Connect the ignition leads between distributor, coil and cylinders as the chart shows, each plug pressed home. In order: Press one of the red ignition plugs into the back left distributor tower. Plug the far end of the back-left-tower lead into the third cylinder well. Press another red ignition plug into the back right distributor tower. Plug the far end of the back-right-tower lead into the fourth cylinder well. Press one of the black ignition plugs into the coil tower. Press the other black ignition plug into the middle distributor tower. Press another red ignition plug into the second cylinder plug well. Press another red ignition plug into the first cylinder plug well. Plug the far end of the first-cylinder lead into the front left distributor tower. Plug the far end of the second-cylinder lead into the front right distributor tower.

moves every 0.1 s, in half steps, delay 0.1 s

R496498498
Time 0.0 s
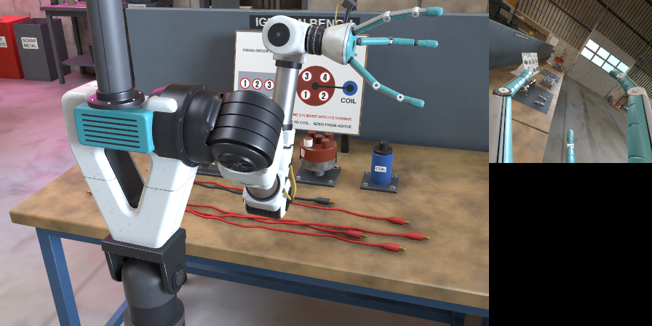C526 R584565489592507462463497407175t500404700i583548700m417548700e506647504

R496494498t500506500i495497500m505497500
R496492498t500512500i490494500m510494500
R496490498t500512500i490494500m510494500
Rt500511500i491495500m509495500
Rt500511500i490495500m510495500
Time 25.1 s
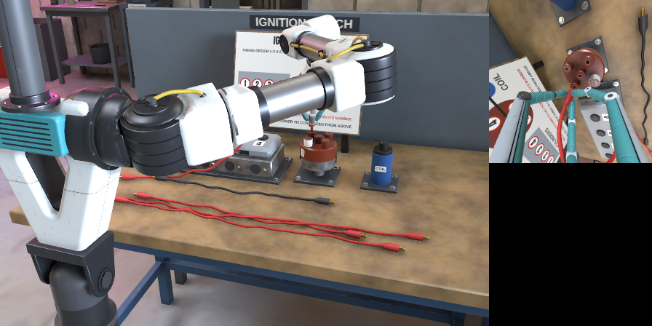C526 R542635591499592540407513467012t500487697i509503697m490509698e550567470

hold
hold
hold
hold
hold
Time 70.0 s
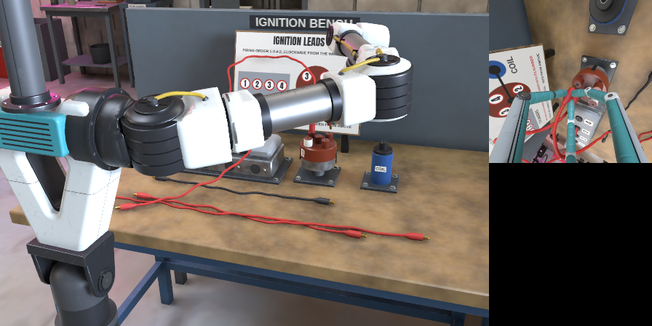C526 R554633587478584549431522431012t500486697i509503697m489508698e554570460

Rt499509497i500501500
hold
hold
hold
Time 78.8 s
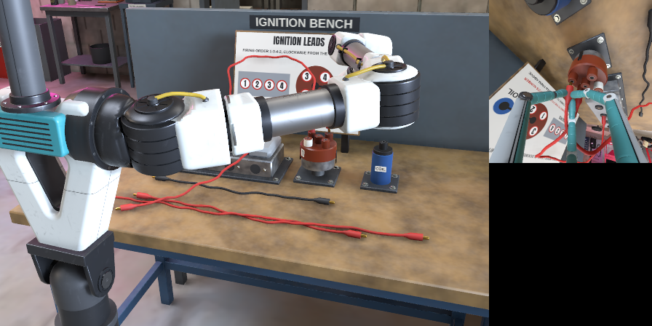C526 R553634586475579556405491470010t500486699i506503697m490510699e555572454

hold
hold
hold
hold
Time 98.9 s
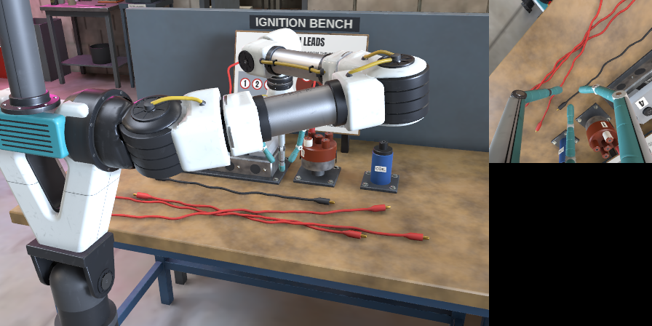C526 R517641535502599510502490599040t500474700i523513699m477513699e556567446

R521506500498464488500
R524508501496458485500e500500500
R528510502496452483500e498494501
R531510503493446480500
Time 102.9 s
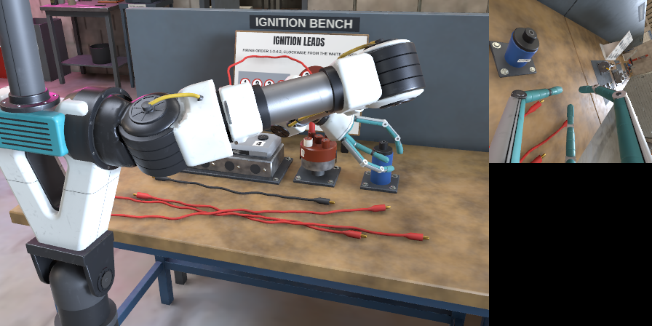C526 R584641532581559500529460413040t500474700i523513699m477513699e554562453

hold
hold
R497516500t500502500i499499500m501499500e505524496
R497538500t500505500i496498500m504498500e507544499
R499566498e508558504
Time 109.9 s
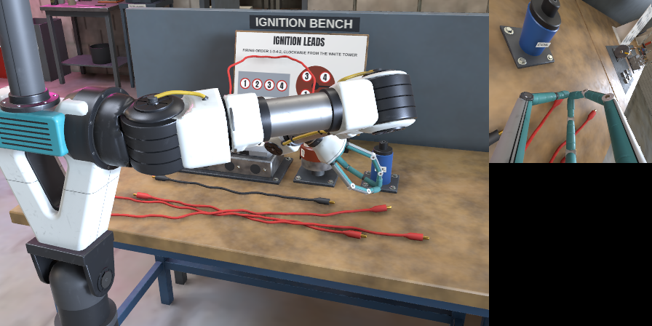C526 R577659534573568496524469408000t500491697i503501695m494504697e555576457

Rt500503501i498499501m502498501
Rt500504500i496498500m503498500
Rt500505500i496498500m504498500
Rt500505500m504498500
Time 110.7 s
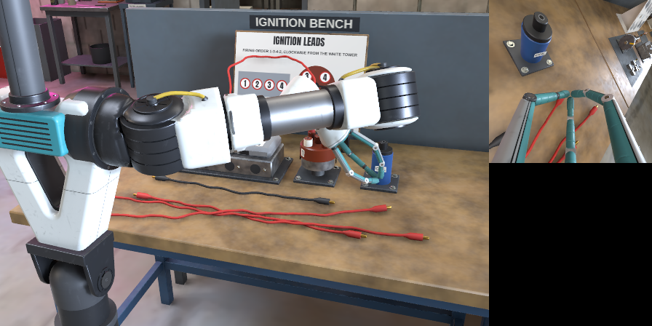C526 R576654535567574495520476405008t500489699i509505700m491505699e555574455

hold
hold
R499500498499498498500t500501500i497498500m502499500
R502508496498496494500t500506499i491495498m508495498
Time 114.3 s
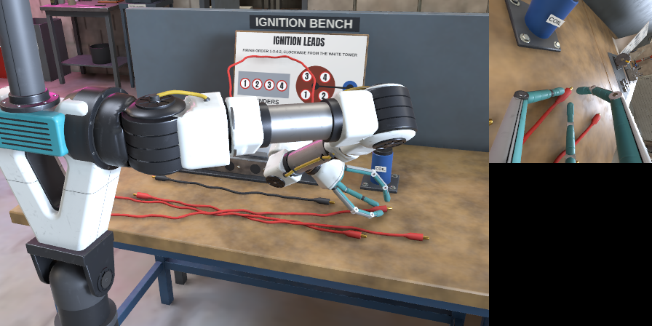C526 R579671529581559502532460414030t500479699i518510700m481511699e555582457

R497520497
R497518497
hold
R497508497
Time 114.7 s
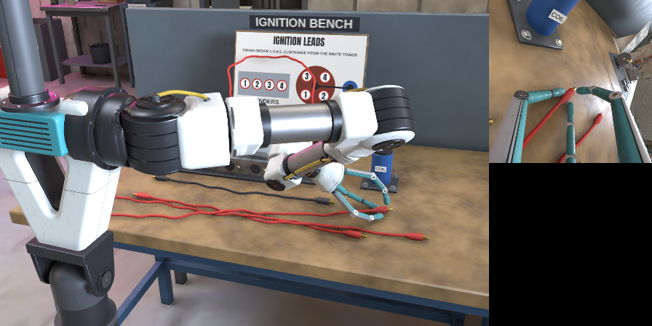C526 R579673529581559502532460414029t500480699i518510700m482511699e555583458

Rt500499500i498499499m500499500
Rt500505499i490495497m508494498
Rt500511497i483490494m515489495
Rt500514496i481489493m519488493
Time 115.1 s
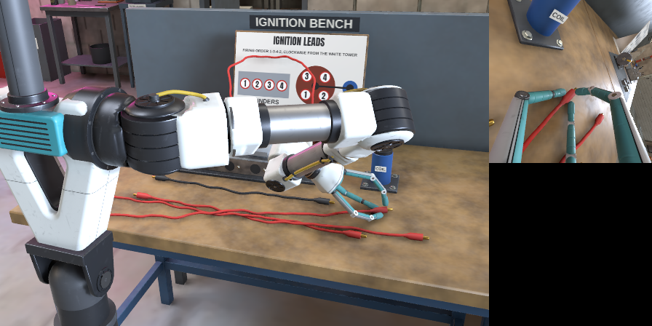C526 R579674529581559502532460414018t500484698i513507698m487509698e555584458

Rt500508498i491495497m511492496
Ri493496498
Rt500512497i488494496m514489494
Rt500512496i487493495m515488493
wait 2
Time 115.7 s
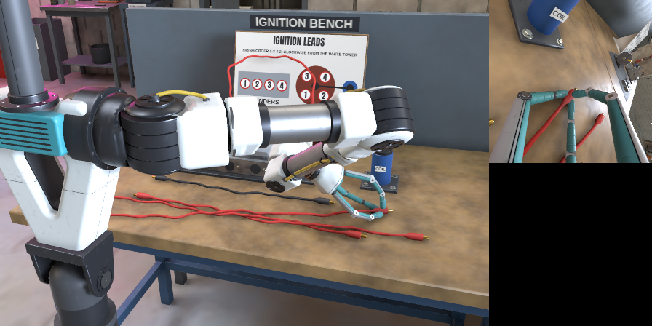C526 R579674529581559502532460414012t500487697i509505696m489508698e555584458

hold
Rm515487493
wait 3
R497486497
R499470498
R497442500503502503500e506472476
R497420505506506508500t500507498i496498499m509490496
R495410510511512517500
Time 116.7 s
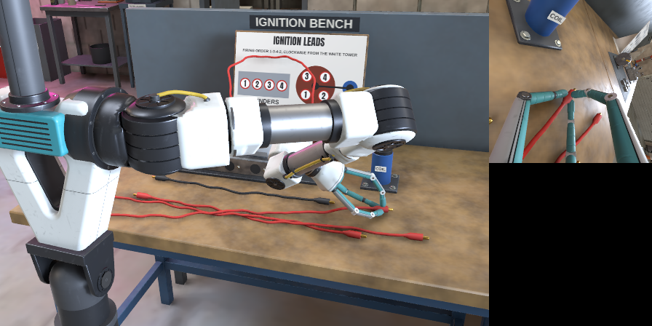C526 R579671529581559502532460414011t500487697i507504696m488508698e555582456

R493410516515520524500m509489496
R494416521520524530500
R494422524523526533500
R494426524524526535500
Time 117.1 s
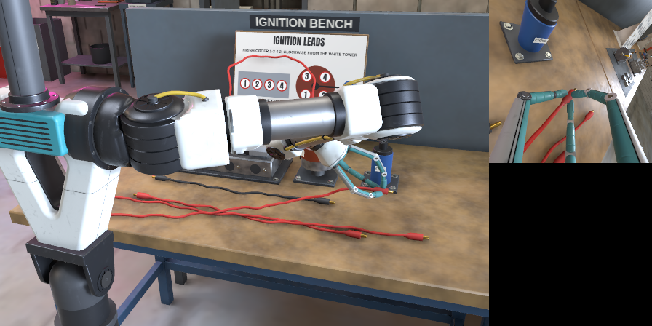C526 R578658531574568500528470409012t500486698i507504696m487507698e556576452

R492428522522528536500
R491430523522528536500
R492434525522528536500
R491438526522526536500
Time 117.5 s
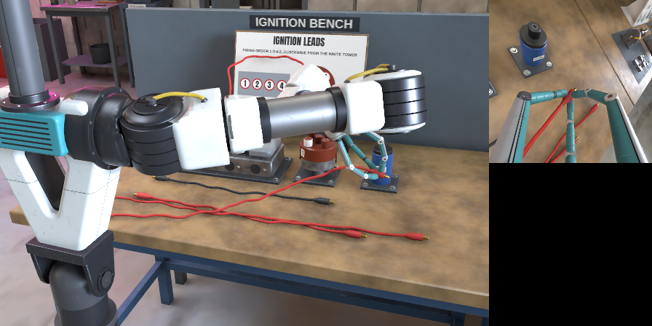C526 R576648535559581500518486403012t500486698i507504696m487507698e556572448

R492440528524526535500t499509497i497498499
R489444530524526535500e498476494
R489448533524526535500e499482496
R487452537524526535500i498498499m511489494e497480503
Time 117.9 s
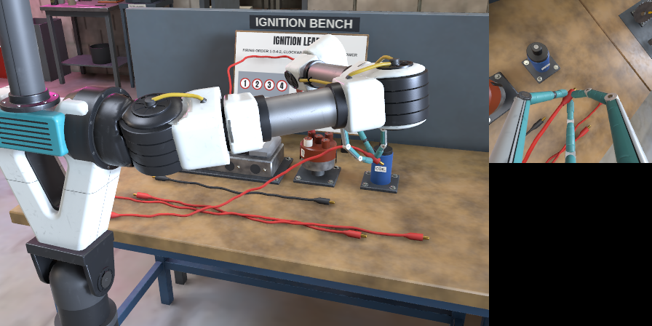C526 R574640539543590503505501400012t500486698i507504696m487507699e556569447

R485456538522526536500e498490504
R485462541522528536500e498492507
R484464543522528536500e498494507
R483470545524528535500t499509497i498499500
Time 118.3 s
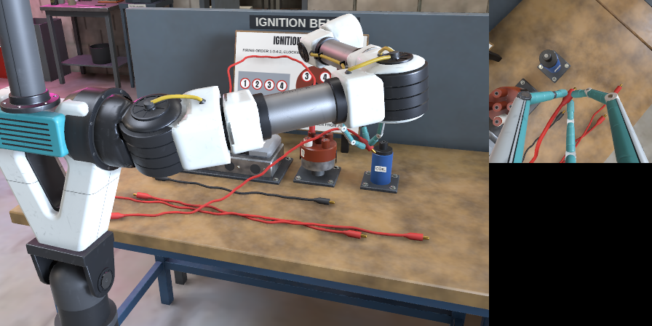C526 R571634546525596509489513401011t500486698i508504696m488507698e556566447

R482474547524526535500
R480478551524526535500
R479482552524526535500
R478484555524526535500
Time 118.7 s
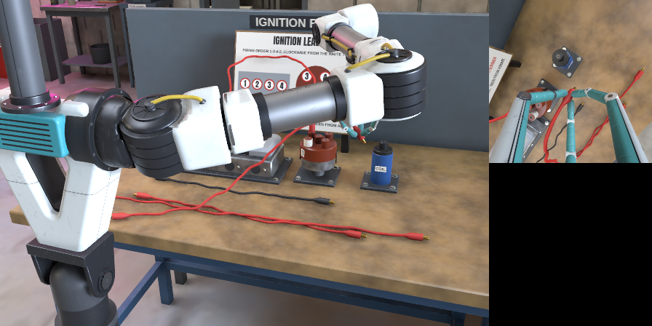C526 R568630554509598519471521407012t500486698i508504697m489508698e556566449

R478486555524528535500
R478486555524528535500
R477490556524526535500t499509497i498500500m510487494
R472498563524526535500
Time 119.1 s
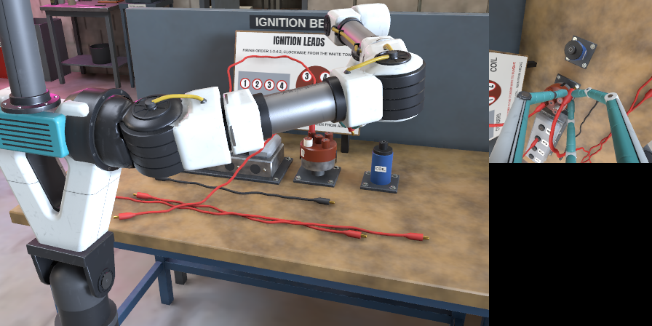C526 R564628564494595531453525415012t500486698i508504697m489508698e556567450

R467508572524526535500e499514524
R465518579520522530500
R465526576515518524500
R469528565511512517500
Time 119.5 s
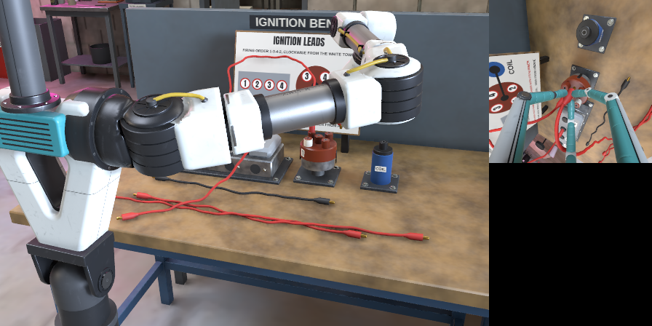C526 R559628576482588544437524426012t500486698i508504697m489508698e555569453

R474524550509508511500
R482514531
hold
hold
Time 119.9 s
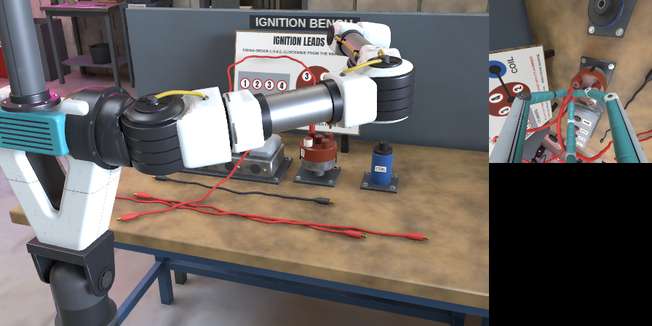C526 R555633586478584549432523431012t500486698i508504697m489508698e554571459

hold
hold
Rt500509498i491495496m511492496
hold
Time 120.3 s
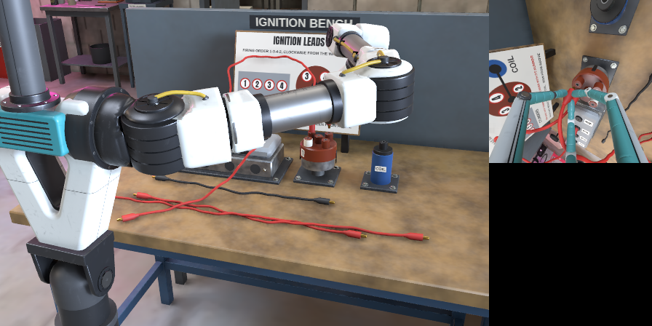C526 R554633587478584550431523431012t500486698i508504697m489508698e554571459

hold
hold
hold
hold
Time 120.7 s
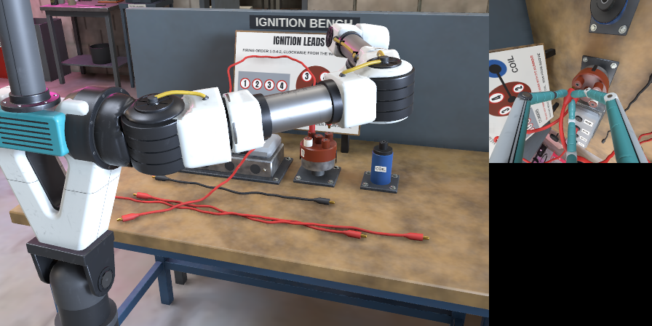C526 R554633587478584550431523431010t500487698i507503696m490509698e554571459

hold
hold
hold
hold
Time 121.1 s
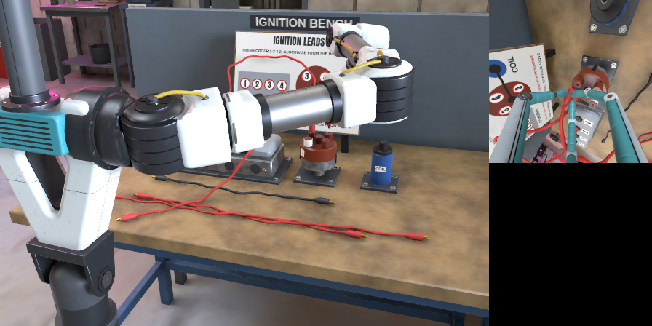C526 R554633587478584550431523431010t500487698i507503696m490509698e554571459

hold
hold
hold
hold
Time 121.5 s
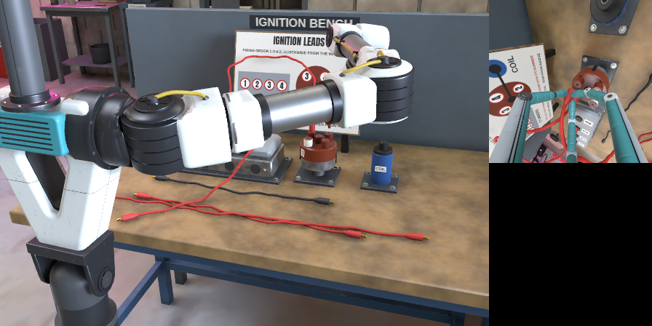C526 R554633587478584550431523431010t500487698i507503696m490510698e554571459

hold
hold
hold
hold
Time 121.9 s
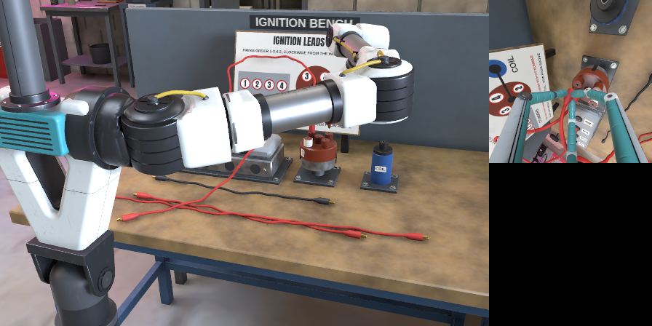C526 R554633587478584550431523431010t500487698i507503696m490510698e554571459

hold
hold
hold
hold
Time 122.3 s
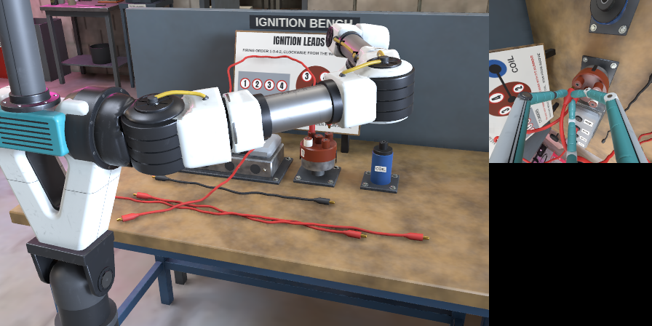C526 R554633587478584550431523431010t500487698i507503696m491510698e554571459

hold
hold
hold
hold
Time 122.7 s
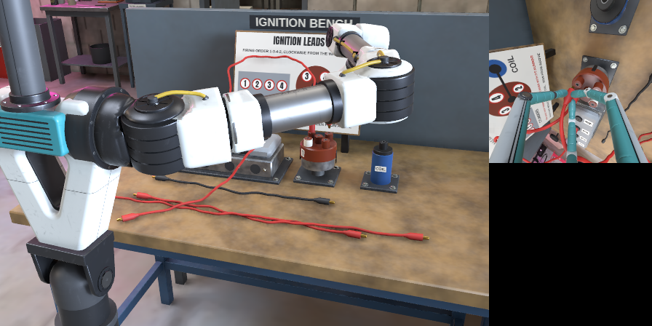C526 R554633587478584550431523431010t500487698i507503696m491510698e554571459

hold
R496498498496506501500
R496500498491510502500
R496500501487514503500
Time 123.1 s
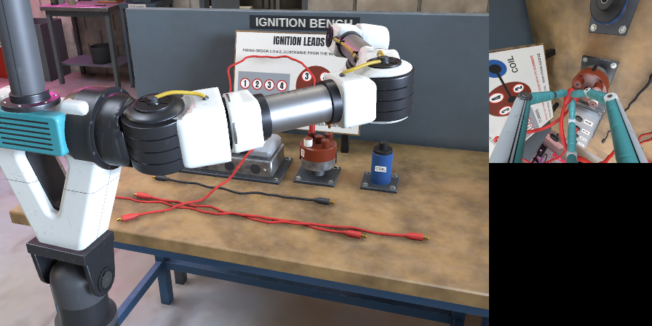C526 R554633587478584550431523431010t500487698i507503696m491510698e554571459

R494502502485516504500
R494502502485516504500
R494504500485516504500
R494502500487514503500
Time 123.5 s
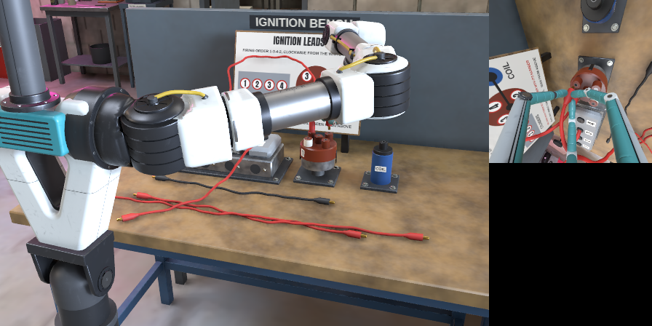C526 R554634587480587545425516436010t500487698i507503696m491510698e553570462

R496502498488512502500
hold
R497498500
hold
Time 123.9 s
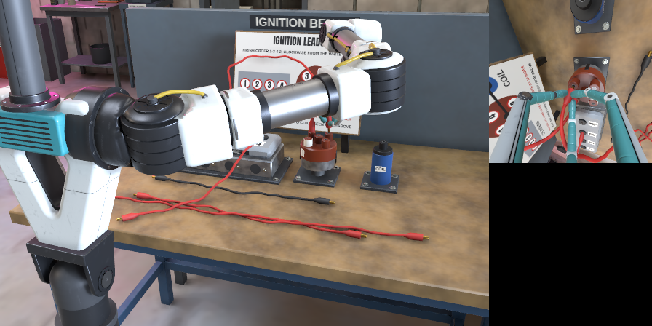C526 R554635586482589541421511440010t500487698i507503696m491510698e552569465

hold
hold
hold
hold
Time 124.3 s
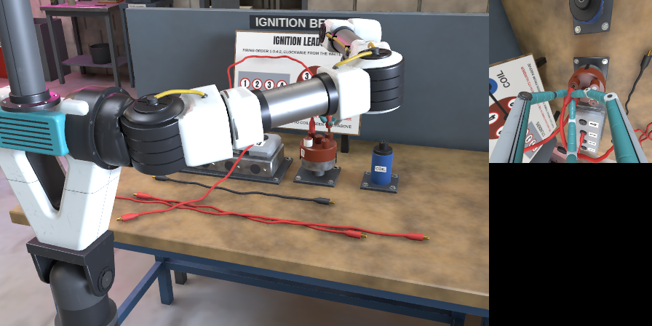C526 R554635587482590541421511440010t500487698i507503696m491510698e552569466

hold
hold
hold
hold
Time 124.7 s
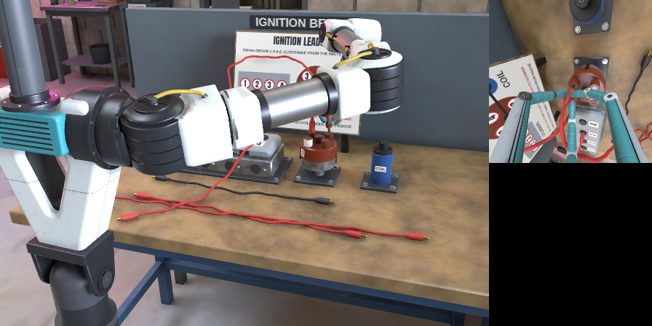C526 R554635587482590541421511440010t500487698i507503696m491510698e552569466

hold
hold
hold
hold
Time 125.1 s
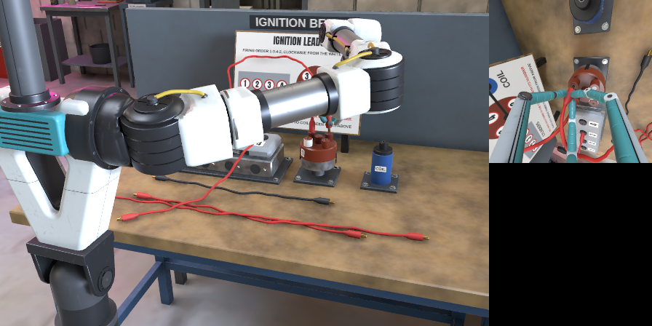C526 R554635587482590541421511440010t500487698i507503696m491510698e552569466

hold
hold
hold
hold
